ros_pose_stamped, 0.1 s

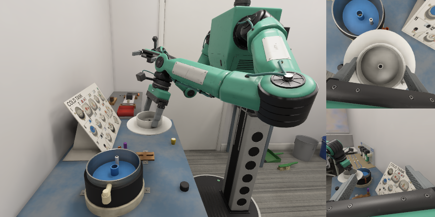R 535 -55 431, 44 89 -8, 88 -42 21, 110. L 483 325 221, 29 9 -95, 36 -93 2, 98. Base. Camera 466 941 471, -5 -95 -32, -100 4 4
right_pose: {position: {x: 0.5354, y: -0.0553, z: 0.4314}, orientation: {x: -0.581, y: -0.451, z: -0.610, w: 0.295}}
right_gripper: {position: 0.1100}
left_pose: {position: {x: 0.4833, y: 0.3253, z: 0.2213}, orientation: {x: -0.971, y: -0.183, z: -0.154, w: 0.017}}
left_gripper: {position: 0.0982}
base: {forward: 0.0000, left: 0.0000, turn_left: 0.000}

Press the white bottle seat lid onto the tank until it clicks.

right_pose: {position: {x: 0.5352, y: -0.0553, z: 0.4316}, orientation: {x: -0.581, y: -0.451, z: -0.610, w: 0.295}}
left_pose: {position: {x: 0.4865, y: 0.3843, z: 0.2171}, orientation: {x: -0.952, y: -0.256, z: -0.163, w: 0.042}}
left_gripper: {position: 0.0883}
base: {forward: 0.0001, left: 0.0001, turn_left: 0.000}
